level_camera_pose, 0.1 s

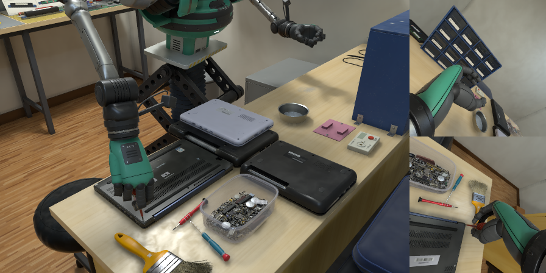R -149 493 586, -18 97 18, 43 24 -87, 10, tips 16 32 124, 24 58 125, 6 56 125, -10 44 56, -22 42 50. L 365 377 1313, -19 2 -98, -98 3 20, 42, tips 15 -18 124, 23 -75 126, 6 -75 125, -10 -40 66, -21 -39 60. Base. Camera 584, -1 51 86, 100 2 0
R463623396482597518543524413010t500500500i500500500m500500500r500500500l500500500 L591594578481502402402503520042t500500500i500500500m500500500r500500500l500500500 B500500500

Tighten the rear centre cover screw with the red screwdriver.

R463623397481597516543523413001t501518494i498491497m500495497 Lr500500499
